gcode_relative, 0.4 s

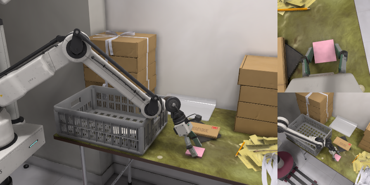R 877 305 17, 52 -8 -85, -16 -99 0, 74. Base. Camera 920 -855 741, -25 90 -36, 96 26 -1

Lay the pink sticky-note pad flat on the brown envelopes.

G91 G1 X-0.7 Y18.8 Z50.7 A0.0 B0.0 C0.0 S70.3
